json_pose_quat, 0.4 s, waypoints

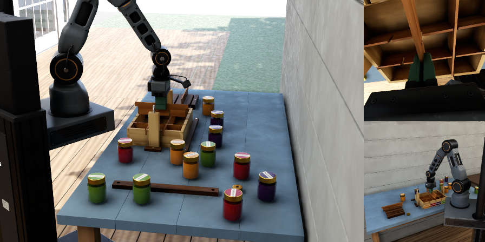R 328 -195 914, 0 0 -100, -81 -58 0, 3. Base. Camera -872 -1470 1492, 67 65 -34, 70 -72 1
{"arm": {"position": [0.328, -0.195, 0.914], "rotation": [0.001, 0.889, -0.457, 0.003], "gripper": 0.003}, "base": [0.000, 0.000, 0.000]}

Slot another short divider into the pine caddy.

{"arm": {"position": [0.328, -0.195, 0.890], "gripper": 0.000}}
